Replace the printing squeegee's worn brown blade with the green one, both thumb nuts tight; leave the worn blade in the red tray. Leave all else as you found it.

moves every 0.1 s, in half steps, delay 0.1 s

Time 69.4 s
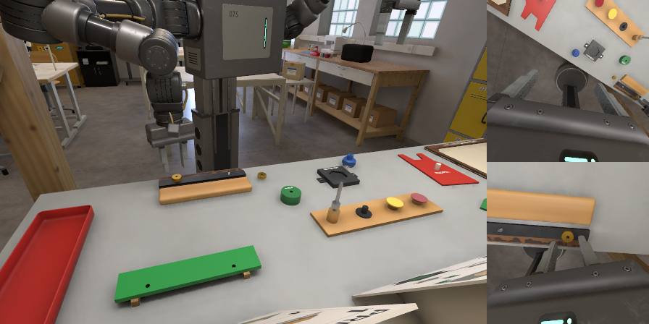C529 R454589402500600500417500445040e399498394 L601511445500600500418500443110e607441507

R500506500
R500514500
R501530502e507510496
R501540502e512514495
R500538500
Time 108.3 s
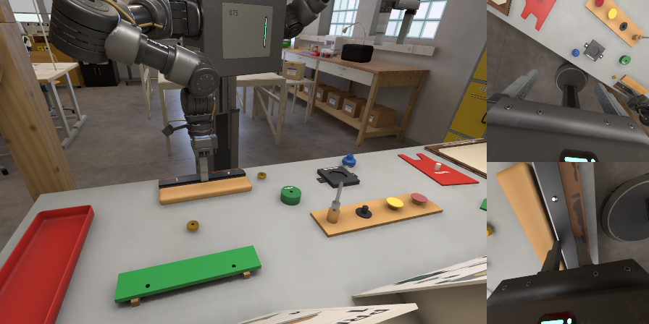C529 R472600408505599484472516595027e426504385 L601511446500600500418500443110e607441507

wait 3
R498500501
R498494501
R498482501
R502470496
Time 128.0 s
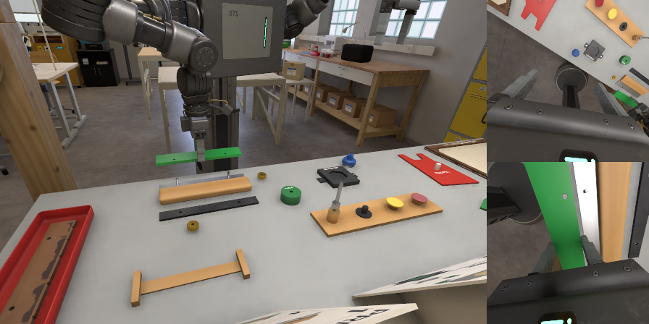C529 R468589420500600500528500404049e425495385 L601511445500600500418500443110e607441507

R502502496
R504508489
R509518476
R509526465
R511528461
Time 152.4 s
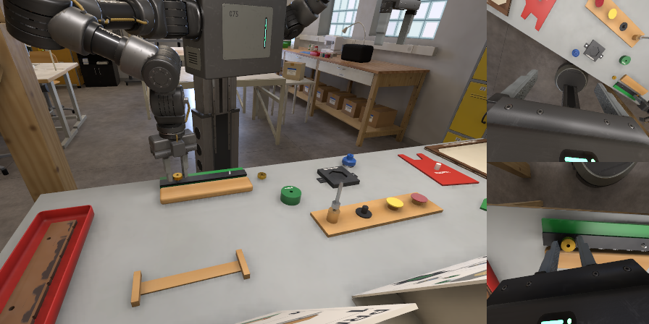C529 R455597403500600500578500562034e402499392 L601511445500600500418500443110e607441507

R501498502500378500500
R501498502500378500500e500498500
R500500500500376500500
R500500500500376500500e502496499
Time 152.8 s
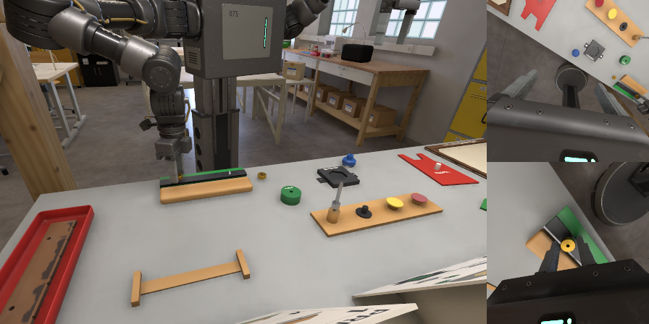C529 R455597403500600500507500600034e402499392 L601511445500600500418500443110e607441507

R500500500500378500500
R500498500502376499500
R500500500500376500500e500496500
R500500500500386500500
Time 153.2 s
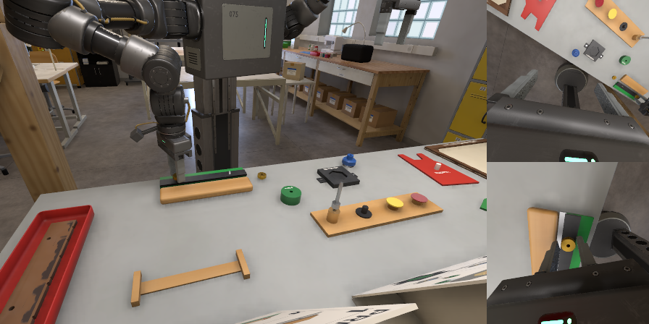C529 R455597403500600500430500572034e402499392 L601511445500600500418500443110e607441507

R501500502500422500500
hold
hold
R500500500500500500466
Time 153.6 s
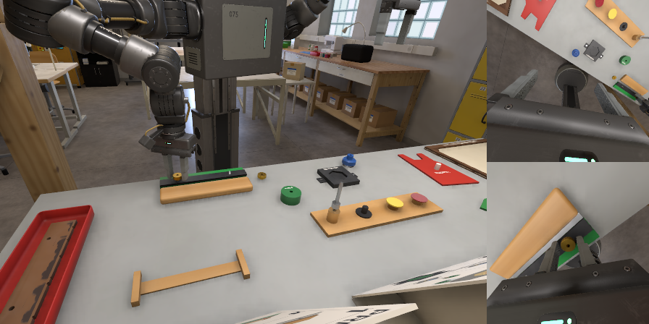C529 R455597403500600500403500525034e403498392 L601511445500600500418500443110e607441507

hold
hold
hold
R500500500500508500500
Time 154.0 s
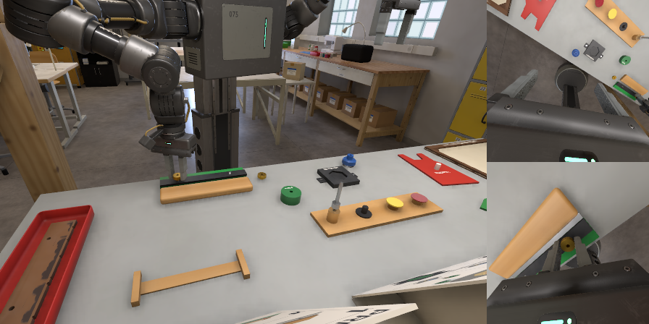C529 R455597403500600500403500525025e403498392 L601511445500600500418500443110e607441507

R500500500500546500500
R500500500500590500500
R500500500500616500500e503498500
R500500500500624500500
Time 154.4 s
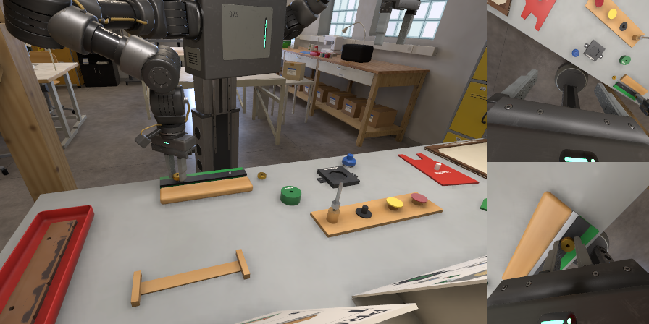C529 R455597403500600500414500551025e402499392 L601511445500600500418500443110e607441507

R500500500500622500500
R500500500500622500500
R500500500500622500500e502500499
R500500500500624500500
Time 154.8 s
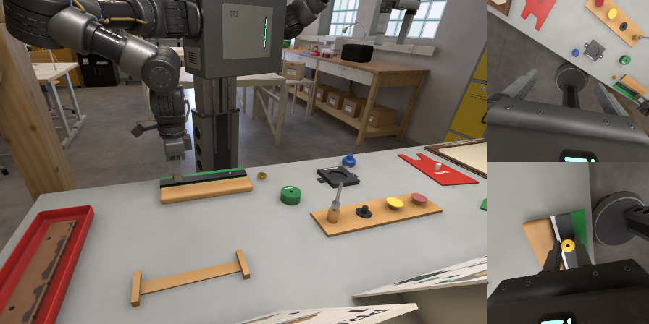C529 R455597403500600500480500598025e402499392 L601511445500600500418500443110e607441507

R500500500500624500500
R500500500500624500500e502500499
R500500500500622500500
R500500500500624500500
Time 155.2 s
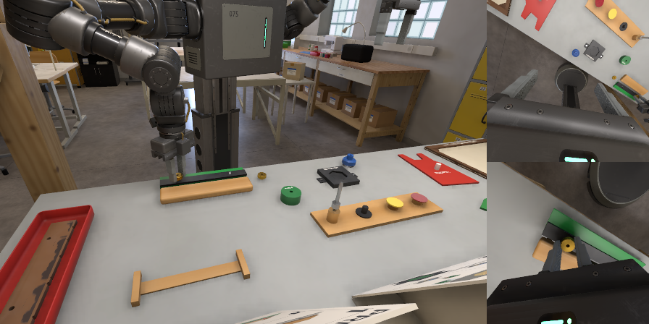C529 R455597403500600500559500580025e402499392 L601511445500600500418500443110e607441507

R500500500500624500500e502500499
R500500500500622500500
R500500500500624500500
R500500500500624500500e502500499
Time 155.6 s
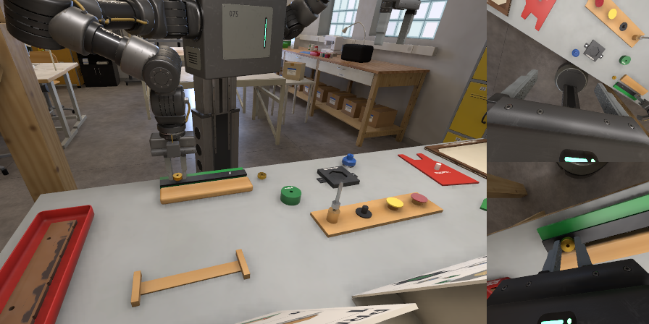C529 R455597403500600500599500510025e403499392 L601511445500600500418500443110e607441507

R500500500500624500500
R500500500500622500500
R500500500500624500500e499500498
R500500500500624500500
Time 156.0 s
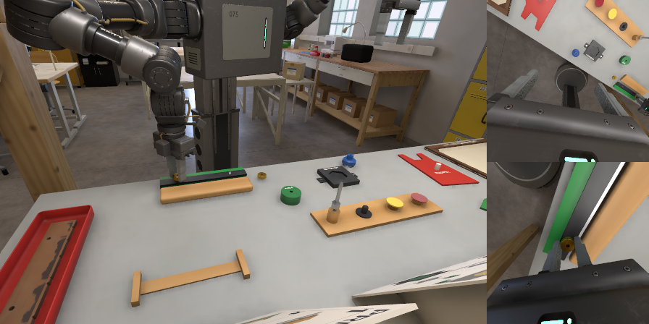C529 R455597403500600500574500433025e402500392 L601511445500600500418500443110e607441507

R500500500500624500500
R500500500500624500500e497502500
R500500500500624500500
R500500500500622500500
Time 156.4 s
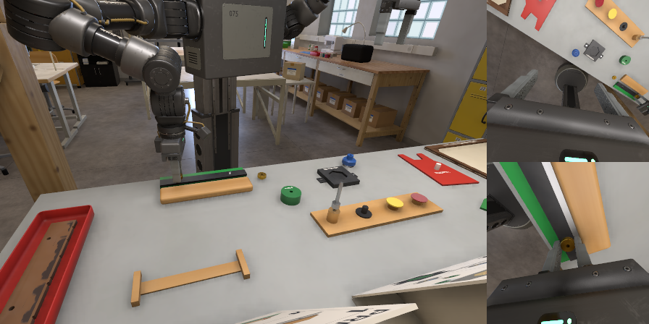C529 R455597403500600500500500400025e402500392 L601511445500600500418500443110e607441507

R500500500500624500500e500500500
R500500500500616500500
R500500500500576500500
R500500500500534500500
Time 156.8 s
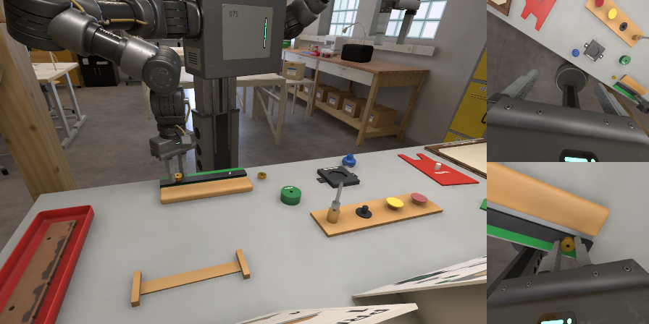C529 R455597403500600500427500432025e402500392 L601511445500600500418500443110e607441507

hold
hold
hold
R500500500500500500515
R500500500500500500509
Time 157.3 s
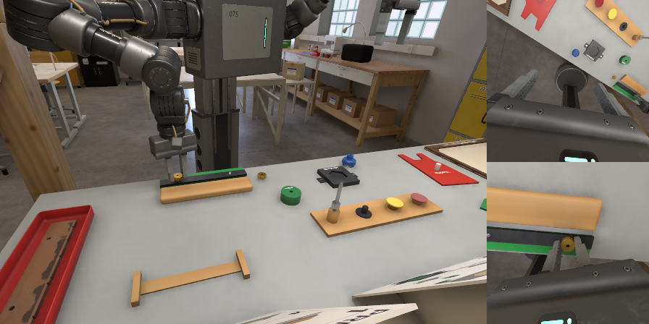C529 R455597403500600500417500444025e402500392 L601511445500600500418500443110e607441507

hold
hold
R500500500500474500500
R500500500500430500500e502496499
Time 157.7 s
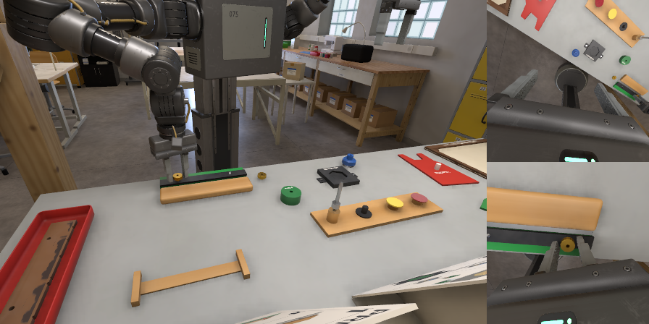C529 R455597403500600500418500443034e402500392 L601511445500600500418500443110e607441507

R500500500500394500500
R500498500500380500500
R498500501500376500500e500498500
R498500501500376500500
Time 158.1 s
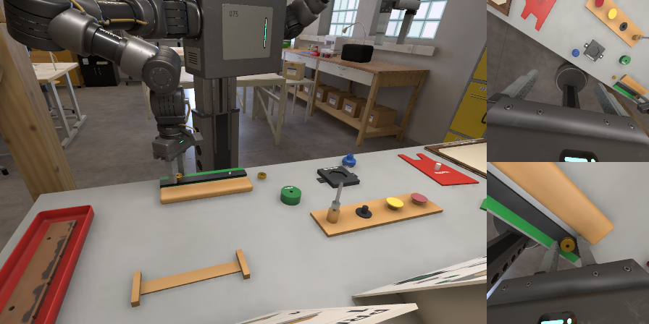C529 R455597403500600500473500404034e402500392 L601511445500600500418500443110e607441507

R500500500500376500500
R501500502500378500500e504496499
R500500500500378500500
R500500500500378500500
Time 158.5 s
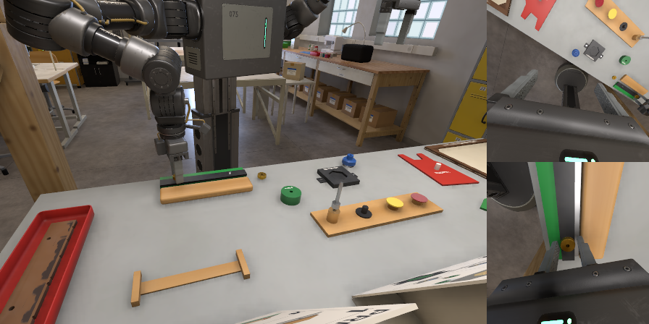C529 R455598403500600500554501416034e402500392 L601511445500600500418500443110e607441507

R500498500499376498500
R500498500499376498500e499494498
R500500500500376500500
R500500500500378500500
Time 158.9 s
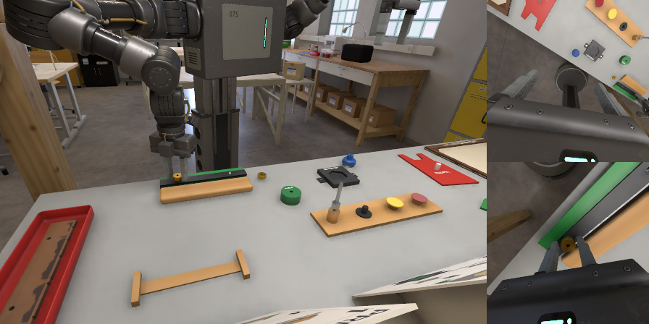C529 R455597403500600500599500484034e402499392 L601511445500600500418500443110e607441507

R501500502500378500500
R500500500500378500500
R500500500500378500500e502496499
R500500500500376500500
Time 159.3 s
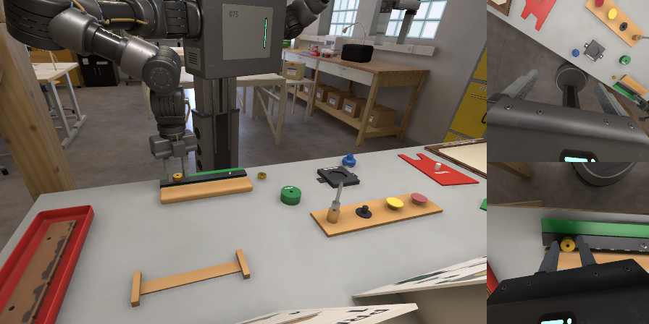C529 R455597403500600500579500562034e402500392 L601511445500600500418500443110e607441507

R500498500500376500500
R500500500500376500500e502496499
R500500500500376500500
R500500500500376500500
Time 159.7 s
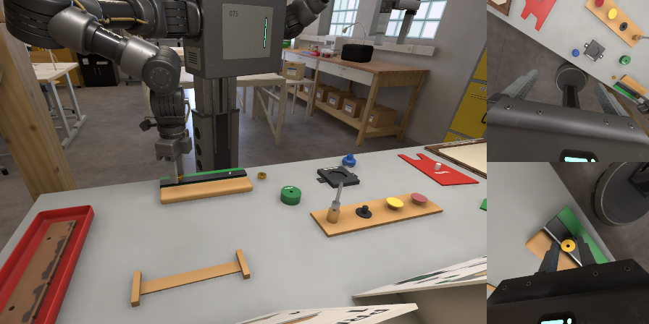C529 R455598403500600500506500600034e403499392 L601511445500600500418500443110e607441507

R498500501500378500500
R498500501500376500500e498496501
R500500500500378500500
R503498500500376500500
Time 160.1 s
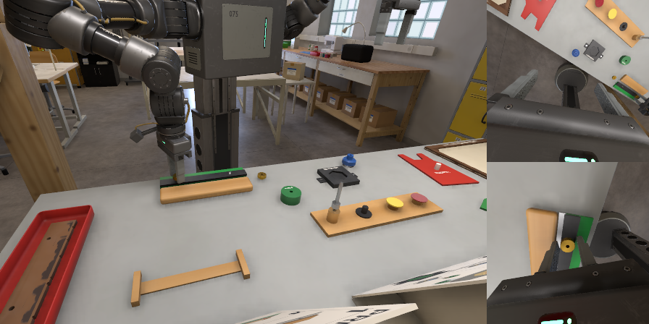C529 R454598403500600500430500572034e403499392 L601511445500600500418500443110e607441507

R501500502500402500500
R500500500500446500500
hold
hold
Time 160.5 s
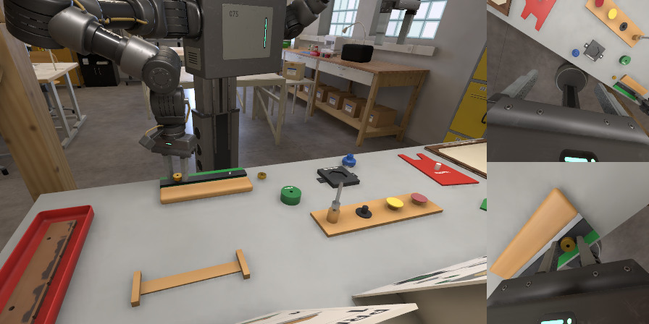C529 R455598403500600500403500525034e403499392 L601511445500600500418500443110e607441507

R500500500500500500466
hold
hold
hold
